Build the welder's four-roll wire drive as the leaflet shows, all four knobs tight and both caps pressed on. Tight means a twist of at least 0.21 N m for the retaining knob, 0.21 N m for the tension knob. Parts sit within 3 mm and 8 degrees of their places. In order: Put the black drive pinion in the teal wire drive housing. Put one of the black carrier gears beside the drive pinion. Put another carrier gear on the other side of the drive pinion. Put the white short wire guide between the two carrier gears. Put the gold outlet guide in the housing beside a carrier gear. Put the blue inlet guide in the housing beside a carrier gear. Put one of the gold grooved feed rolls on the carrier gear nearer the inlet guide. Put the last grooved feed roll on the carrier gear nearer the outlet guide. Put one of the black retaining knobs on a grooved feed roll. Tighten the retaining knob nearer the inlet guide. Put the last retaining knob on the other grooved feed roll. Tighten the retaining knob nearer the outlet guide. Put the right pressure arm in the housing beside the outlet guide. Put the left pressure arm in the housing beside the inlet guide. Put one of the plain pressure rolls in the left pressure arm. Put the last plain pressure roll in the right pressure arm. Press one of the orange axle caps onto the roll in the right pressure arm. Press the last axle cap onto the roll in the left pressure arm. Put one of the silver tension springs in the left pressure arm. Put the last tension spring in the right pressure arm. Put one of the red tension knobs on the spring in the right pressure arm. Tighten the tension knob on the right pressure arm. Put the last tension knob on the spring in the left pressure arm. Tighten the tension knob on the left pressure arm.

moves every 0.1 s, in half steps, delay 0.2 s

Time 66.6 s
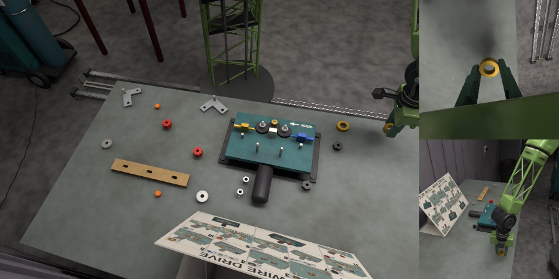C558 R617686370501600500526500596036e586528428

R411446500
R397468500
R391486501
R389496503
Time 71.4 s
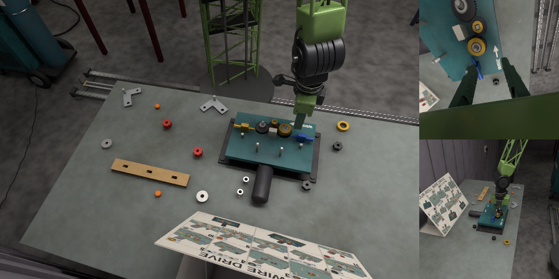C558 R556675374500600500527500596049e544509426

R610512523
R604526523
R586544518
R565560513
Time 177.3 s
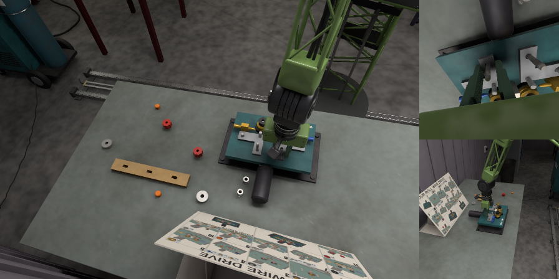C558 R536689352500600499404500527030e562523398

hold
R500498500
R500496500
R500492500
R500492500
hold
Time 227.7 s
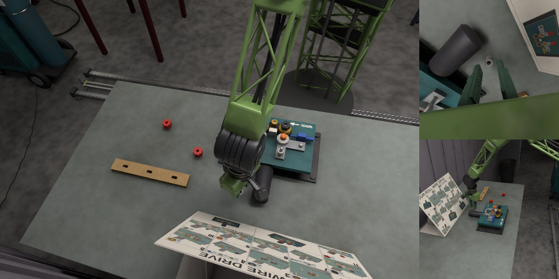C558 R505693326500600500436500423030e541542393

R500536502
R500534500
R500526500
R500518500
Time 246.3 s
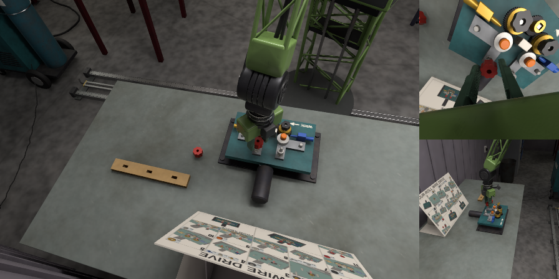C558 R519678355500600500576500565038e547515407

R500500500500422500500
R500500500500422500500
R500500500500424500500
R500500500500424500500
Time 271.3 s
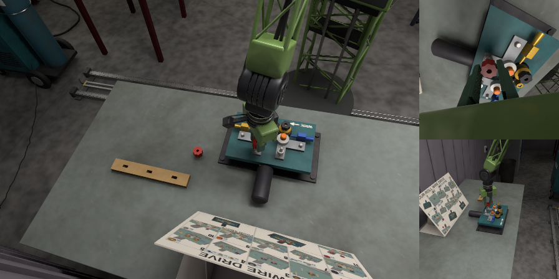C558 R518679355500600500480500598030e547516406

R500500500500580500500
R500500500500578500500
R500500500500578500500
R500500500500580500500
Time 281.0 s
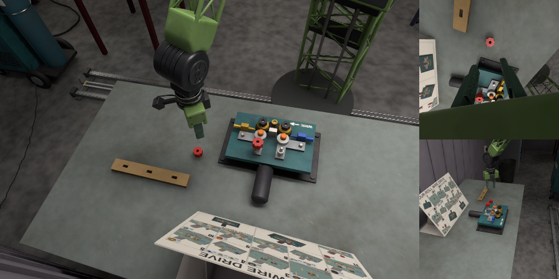C558 R475670362500600500456500590044e522521419

R494572501500462500500
R498550502500478502500
R500534500500488502500
R500518500498494500500
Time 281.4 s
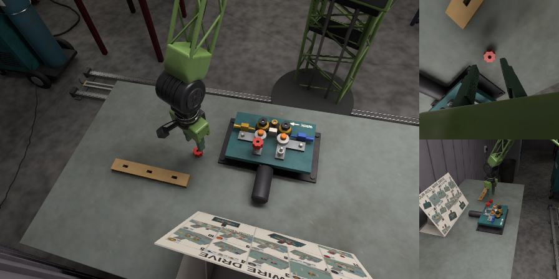C558 R473688362500600501427500568044e517533414

R500506500
R500500500500500500500
hold
hold
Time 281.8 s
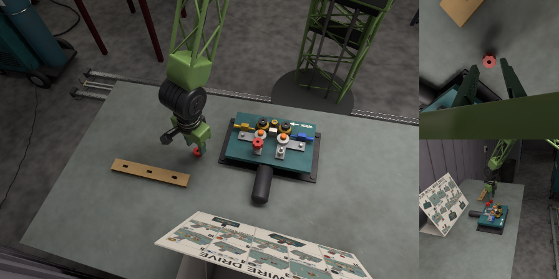C558 R472692362500600500424500565044e516535414

R500510500
R500524500
R500532500
R500532500
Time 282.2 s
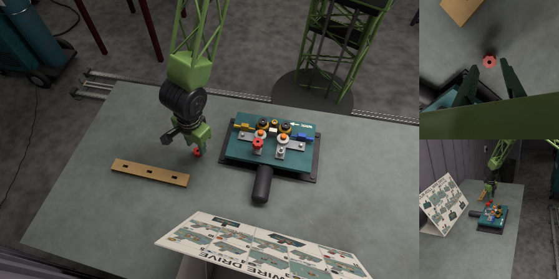C558 R473693362500600500424500565044e516537413

R500528500
R500520500
R500508500
hold
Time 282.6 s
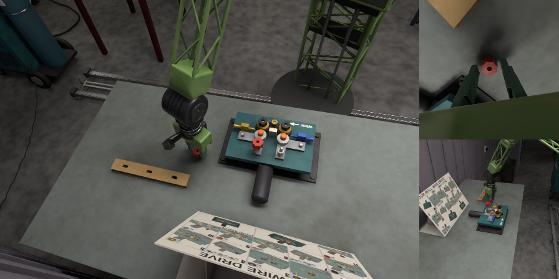C558 R473700362500600500424500565044e514541411

hold
R500500500500500500476
hold
hold
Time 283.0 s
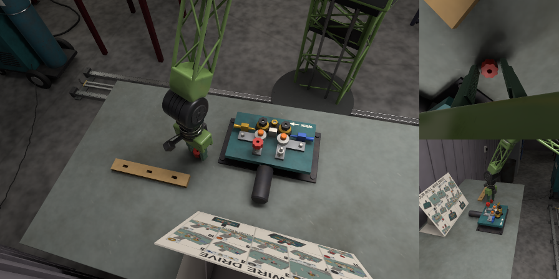C558 R473700362500600500424500565041e514541411

hold
hold
hold
hold
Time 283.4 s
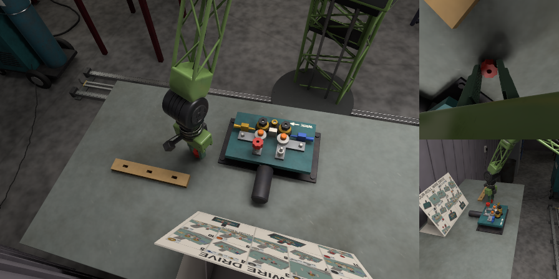C558 R472700362500600500424500565031e514541411

hold
R502474500500484500500
R504444501500466500500
R510422499500448500500
R517418496500430500500
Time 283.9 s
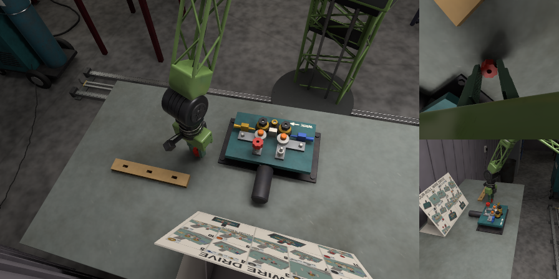C558 R473694362500600500416500555031e516536413

R523422495502422500500
R531430494502422500500
R538446491500422500500
R544456492500420498500
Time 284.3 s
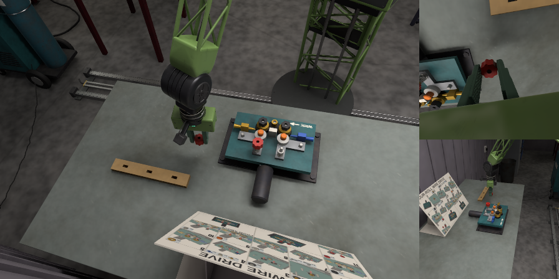C558 R478677361500600500400500500031e523523417

R550464491500420498500
R554474489500422500500
R556482488500422500500
R558490490500420500500
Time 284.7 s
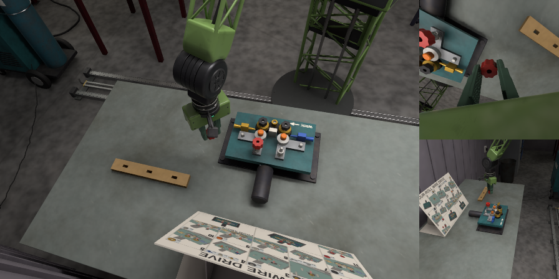C558 R489669359500600500418500442031e532515417

R558498490500420500500
R560498488500422500500
R560498488500422498500
R564500489500420498500
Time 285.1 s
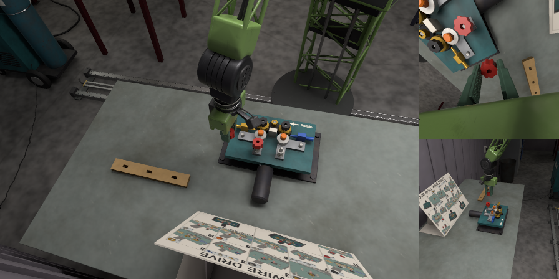C558 R502668356500600500467500406031e540511414

R566502487500420500500
R568502487500422500500
R571502486500426500500
R573504486500432500500
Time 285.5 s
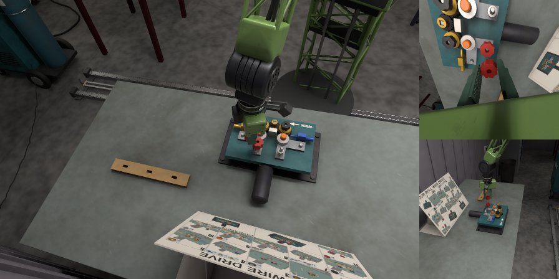C558 R517668354500600500528500404031e549509411

R570508488500442500500
R558510488500456500500
R539514493500472498500
R523516497500484498500
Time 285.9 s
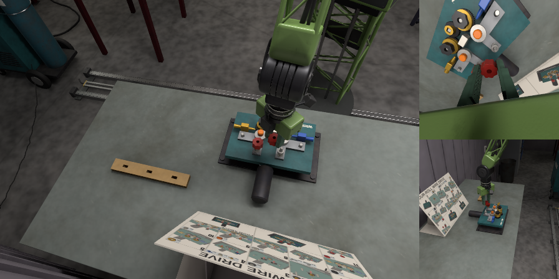C558 R532669351500600500567500426031e558508407

R510510497
R504502499500498500500
hold
hold
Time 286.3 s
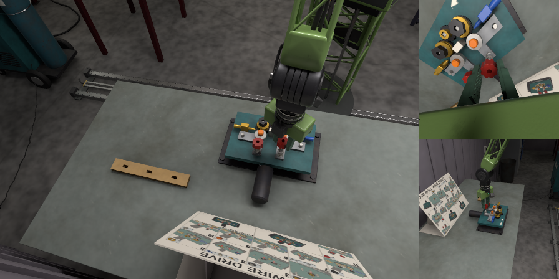C558 R535672350500600500572500431031e559510405

R498510500
R498518500
R498518500
R500512500
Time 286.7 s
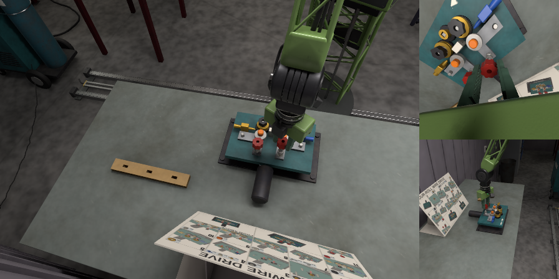C558 R535674350500600500572500431031e559511404

R500514500
R500520500
R500514500
hold
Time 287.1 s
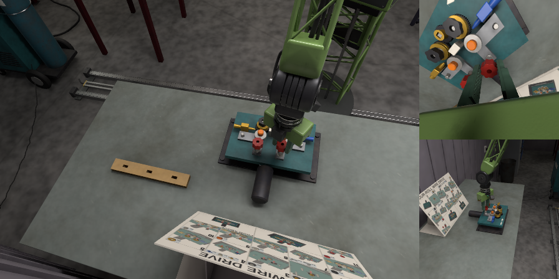C558 R535677350501600500572500431031e558514402

hold
R498502500500522502500
R498504500500546502500
R498504500498564502500
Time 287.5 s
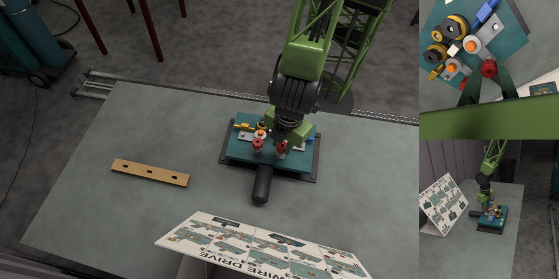C558 R535677350500600500567500426031e558514402

R498504500500576502500
R498504500500580500500
R498504500500580500500
R498504502500580500500
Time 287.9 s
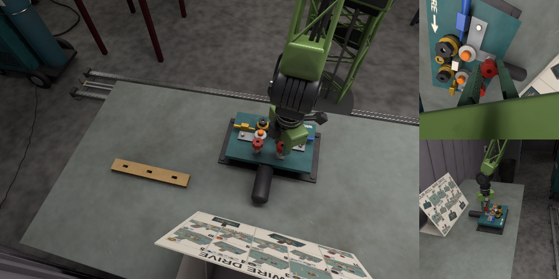C558 R535677350500600500519500402031e558514402

R498504502500582500500
R498504502500582500500
R498504502500580500500
R498504502500580500500
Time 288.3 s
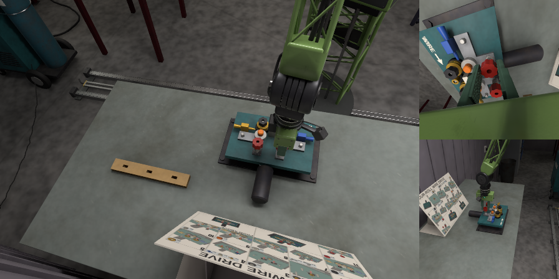C558 R535677350500600500458500409031e558514402

R498504502500582500500
R498504502500582500500
R498504502500582500500
R500504502500582500500
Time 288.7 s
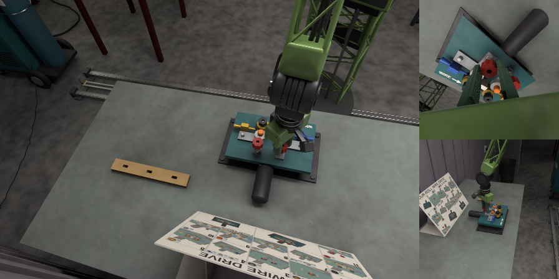C558 R535678350500600500413500450031e558514402

R500504502500580500500
R498504502500580500500
R498504502500582500500
R500504502500582500500
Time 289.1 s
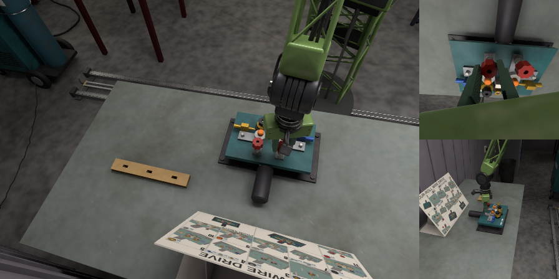C558 R535678350500600500400500510031e558514402

R500504502500580500500
R500504502500580500500
R500502502500582500500
R500502502500582500500
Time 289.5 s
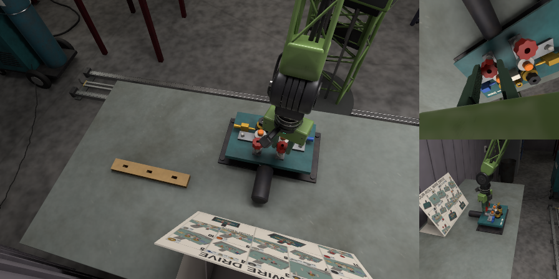C558 R535678350500600500425500566031e558514402

R500502502500582500500
R500502502500582500500
R500502502500580500500
R500502502500580500500
